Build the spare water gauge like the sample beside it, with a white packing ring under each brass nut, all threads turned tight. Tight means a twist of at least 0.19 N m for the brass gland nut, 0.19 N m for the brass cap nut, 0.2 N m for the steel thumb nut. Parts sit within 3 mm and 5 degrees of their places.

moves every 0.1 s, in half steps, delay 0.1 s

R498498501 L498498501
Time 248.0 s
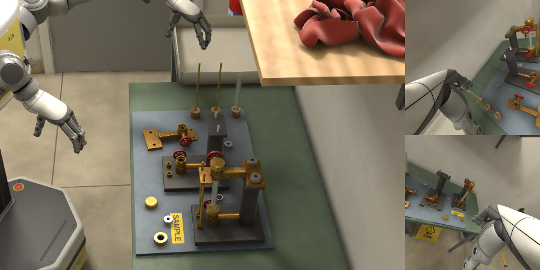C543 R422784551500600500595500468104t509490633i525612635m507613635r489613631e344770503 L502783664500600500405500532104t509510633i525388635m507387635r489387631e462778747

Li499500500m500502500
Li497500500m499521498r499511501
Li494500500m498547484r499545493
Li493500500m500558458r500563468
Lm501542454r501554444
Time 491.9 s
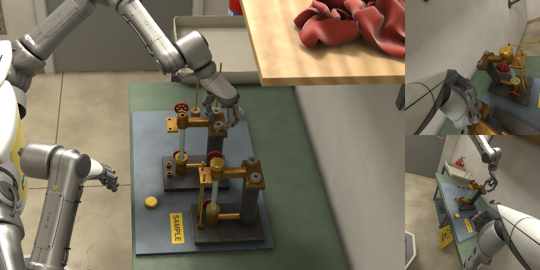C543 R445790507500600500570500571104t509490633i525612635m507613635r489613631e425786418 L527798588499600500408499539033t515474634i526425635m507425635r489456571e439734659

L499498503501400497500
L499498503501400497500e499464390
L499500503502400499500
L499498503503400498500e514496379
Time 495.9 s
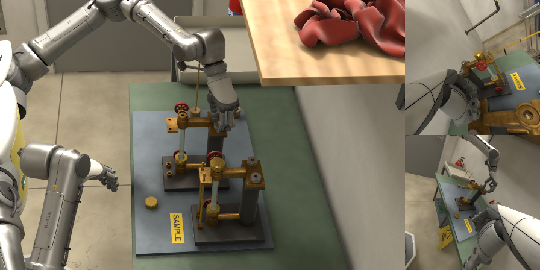C543 R445790508500600500570500571104t509490633i525612635m507613635r489613631e425786418 L527800588501600501468499595019t515468634i526433636m506433635r489454560e450754663

L500498504499600503500t500487497m500505498e563564418
L499498503499592503500t499488497
L498498504499578503500t499489497m500506498
L498498504499556503500t499489497
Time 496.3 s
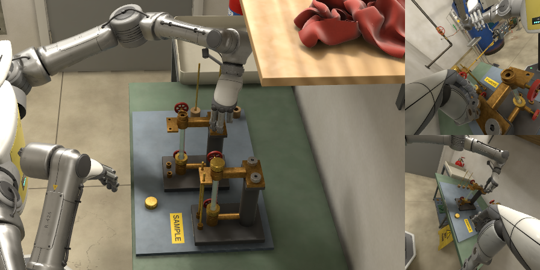C543 R445790507500600500570500571104t509490633i525612635m507613635r489613631e425786418 L527800588501600500528500596019t516467634i526432636m506433635r489454560e460763651

L497498502501528502500t499489497
Lt499489496
Lt499489496
L498498504t499489497
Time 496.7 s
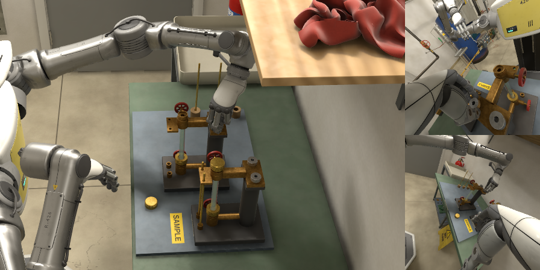C543 R445790508500600500570500571104t509490633i525612635m507613635r489613631e425786418 L527801588500600500546500589019t516468634i526433635m507433635r489454560e463765640

Lt499494499i499505499m500504499
Lt500499500i500501500m500501500
L498496504t500501500i500499500m500499500
hold
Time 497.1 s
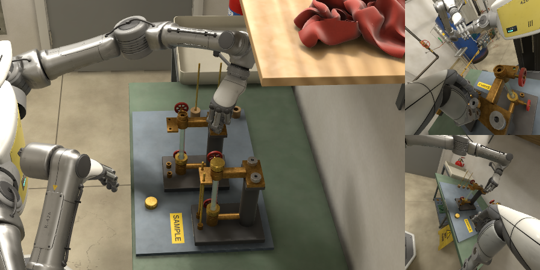C543 R445790507500600500570500571104t509490633i525612635m507613635r489613631e425786418 L528800588500600500546500589021t515469634i527431636m507431636r489454560e463765640

Lt500501500i500499500m500499500
Lt500501500
Lt499504500i500496499m500496499
Lt499504500i499494499m500494499r500502505
Lr500503507
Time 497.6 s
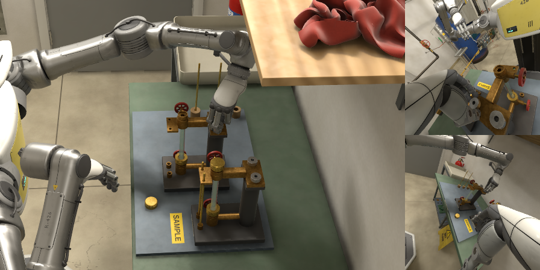C543 R445790507500600500570500571104t509490633i525612635m507613635r489613631e425786418 L528800588500600500546500589027t515471634i526428635m507428635r489454560e463765639

Li499498500r500502508
L496496500t500501500r500501506
L497492502r500500504
L497490502500488500500
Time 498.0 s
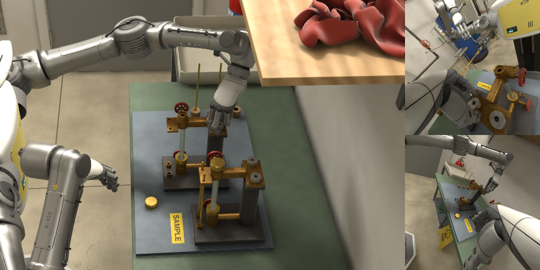C543 R445790508500600500570500571104t509490633i525612635m507613635r489613631e425786418 L528800588500600500546500589033t515473634i525425635m507424635r489457570e463765639

L496490500499464498500r500500501e486486547
L496492505499438498500e471476581
L494494506499416498500e458468596
L495498503497404499500e449454587
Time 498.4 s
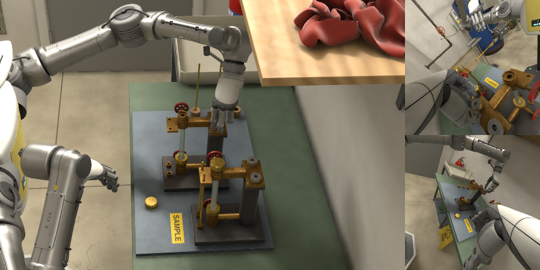C543 R445790508500600500570500571104t509490633i525612635m507613635r489613631e425786418 L528798588500600501513499599033t515474634i525425635m507424635r489457571e460762649

L497500502497400499500
L496498500499400498500
L496498500499402498500e441410506
L496498500498402497500
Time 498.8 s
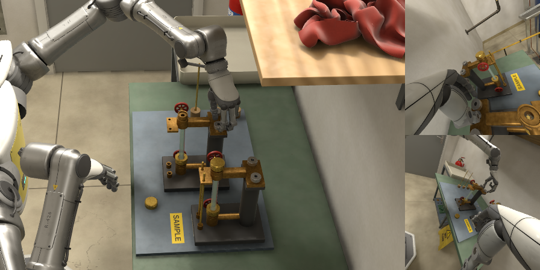C543 R445790508500600500570500571104t509490633i525612635m507613635r489613631e425786418 L527799588499600501443498582033t515474634i525425635m507424635r489457571e447749663

L497498502498400497500
L497498502499400498500e462412418
L498498501501400497500
L498498501501400497500e487448392
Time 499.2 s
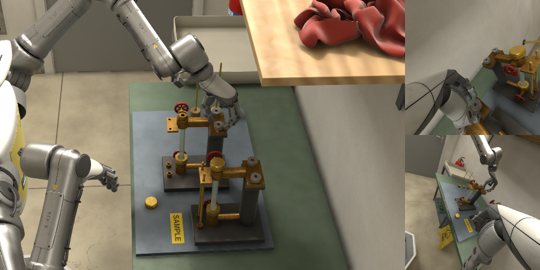C543 R445790507500600500570500571104t509490633i525612635m507613635r489613631e425786418 L527799588499600500401499512033t515473634i525425635m507424635r489457571e436724647

L499498503501400497500
L499498503502400499500e506484381
L499498503502400499500
L497498502503400498500e522518381
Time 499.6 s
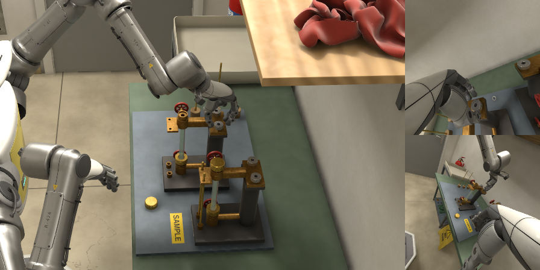C543 R445790507500600500570500571104t509490633i525612635m507613635r489613631e425786418 L528799588500600498414499449033t515474634i525425635m507424635r489457571e435720630

L497498502504402500500
L496502500503408501500
L497510499501420502500
L496514500501444502500e543556462
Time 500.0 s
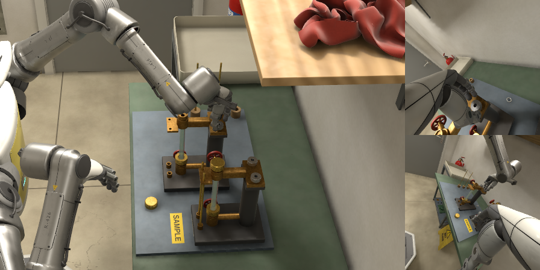C543 R445790507500600500570500571104t509490633i525612635m507613635r489613631e424785418 L528799588501600499467499405033t515474634i525425635m507424635r489457571e441725609

L497508502503474501500e527534487
hold
L495498503500498500500m500500501
hold
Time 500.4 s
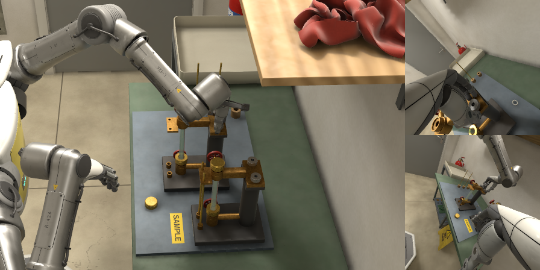C543 R445790508500600500570500571104t509490633i525612635m507613635r489613631e425785418 L528801588500600500485500401033t515474634i525425635m507425634r489457571e446732605

hold
hold
hold
hold
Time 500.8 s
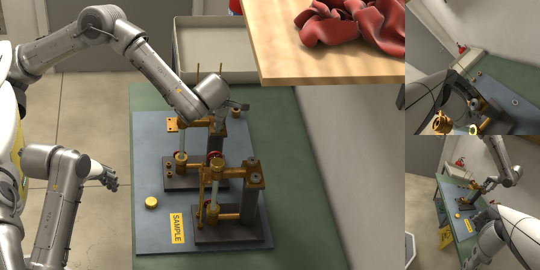C543 R445790507500600500570500571104t509490633i525612635m507613635r489613631e425785418 L527801588500600500486500401033t515474634i525425635m507425635r489457571e446732605

L498500504
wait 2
Lm500501500
L497500502t501496500i500504500m500505500
hold
Li500504500m500505500
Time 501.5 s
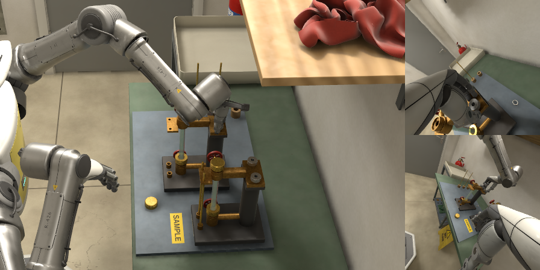C543 R445790507500600500570500571104t509490633i525612635m507613635r489613631e425785418 L527801588500600500486500401028t515472634i525427635m507428635r489457571e446732605

Lt500502500i500504500m500505500
Li500504500m500505500
Li500504500m500505500
Li500504500m500500499
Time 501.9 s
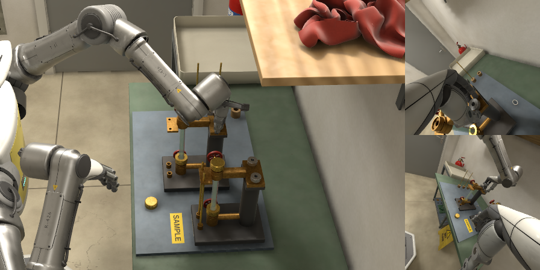C543 R445790507500600500570500571104t509490633i525612635m507613635r489613631e425785418 L527801588500600500486500401024t515473634i525432635m507433636r489457571e446732605

Li500504500
Li500504500
Lt500496499i500501499m500503499
Lt501491499i499503499m500506499r500500498
Lt501486497i499506498m500508498r500500497
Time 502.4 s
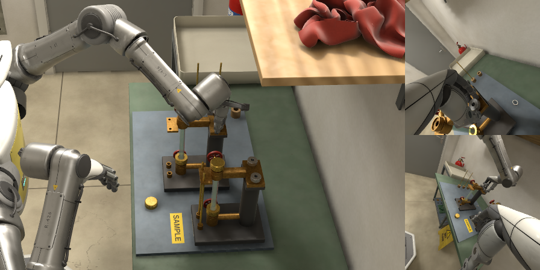C543 R445790507500600500570500571104t509490633i525612635m507613635r489613631e425786418 L527801588500600500486500401022t515472634i526434635m507433635r489457571e446732605

Lt500491498i499505498m500506498r500500497
L497498502500504500500t500492498r500500497
L498498501500524500500t500493499r500500497
L498498501500550500500t500492498i499504499r500500497
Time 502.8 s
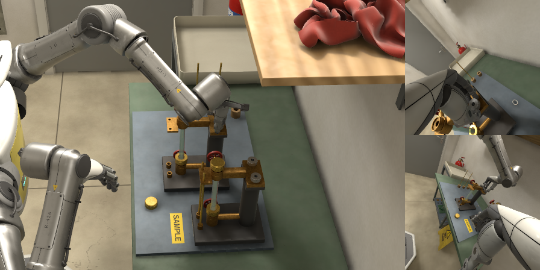C543 R445790507500600500570500571104t509490633i525612635m507613635r489613631e425786418 L527801588500600500485500401020t515471634i526434635m507434635r489457568e446731605

L497498502500574500500t500492498r500500497
L498498504499590498500t500492498r500499497e471462581
L498498504497598499500t500490498i499505499m500506498r500499497
L497498502498600501500t500489497i499506498m500506497e480486606
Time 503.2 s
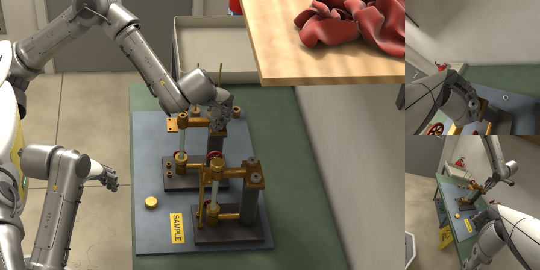C543 R445790507500600500570500571104t509490633i525612635m507613635r489613631e425786418 L528801588500600501438501422020t515471634i525434635m507435635r489456564e440724618

L497498502498598501500t500488497m500507497r500499498
L495498503497598499500t500489497
L496498505497600499500t500489497r500498499e502534607
L496498505497600499500t500490497m499508497
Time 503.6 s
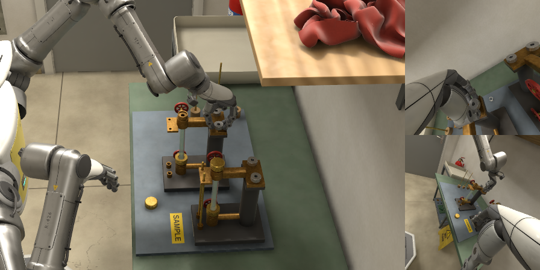C543 R445790507500600500570500571104t509490633i525612635m507613635r489613631e425786418 L528801588500600501401500485019t515470633i525434635m507434635r489455561e437724642

L496498505497596499500t500490498
L498498504498594501500t500490498
L499498505498596501500t499490498
L499498505498598501500t499490498
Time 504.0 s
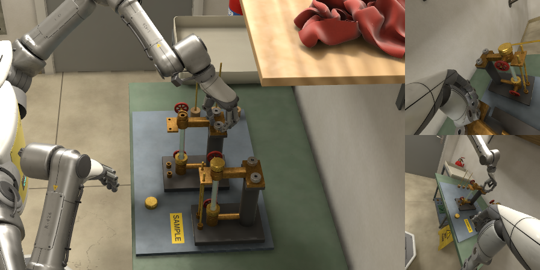C543 R445790507500600500571500571104t509490633i525612635m507613635r489613631e425786418 L527801588500600501416500555019t515469634i525434635m506434635r489454561e440736660

L499498505498598501500t499490497e558596501
L497498506499600503500t499490497
L498498504499600503500t499490497i499508498
L499500505499598503500t499491497e563558409
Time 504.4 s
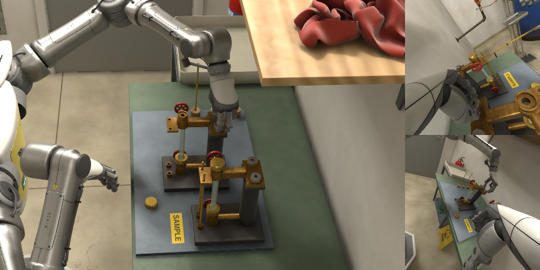C543 R445790507500600500571500571104t509490633i525612635m507613635r489613631e425786418 L528801588501600501475499597019t515469634i526433635m506434635r489453561e452756662

L497498506499588503500t499491497
L496498505499572503500t499492498
L494500506501546502500t498492498
Lt498492498i498509497m500508496
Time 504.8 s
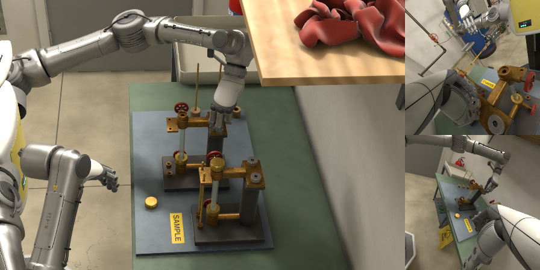C543 R445790507500600500570500571104t509490633i525612635m507613635r489613631e425786418 L528801588501600499539500592019t516468633i526432636m506434635r489453561e462765644

Lt498491498
Lt498491498
L497500506501500502500t499492498i499507498m500507497
L497498506t499497499i500503499m500503499
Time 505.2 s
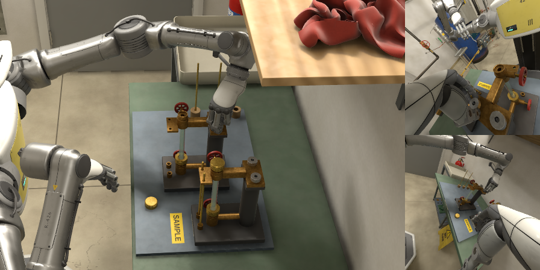C543 R445790507500600500570500571104t509490633i525612635m507613635r489613631e425785418 L527801588501600500546500589019t515469633i526433636m506435635r489453561e463765641

Lt500501500i500499500m500499500
hold
Lt500501500
Lt500502500i499500500m500500499
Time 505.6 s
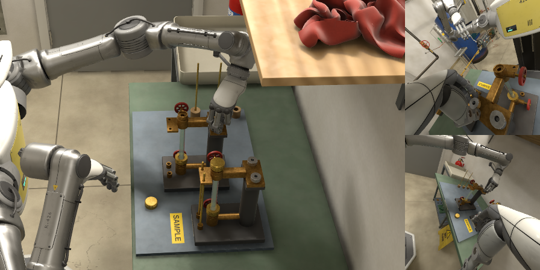C543 R445790507500600500570500571104t509490633i525612635m507613635r489613631e425786418 L528801588501600500546500589022t515469633i526430636m506432636r489453561e463765640

Lt500503500i500499499m500499499
Lt499505500i500495499m500495499r500501502
Li500494499m500492499r500502505
Lt500502501m500492500r500503507
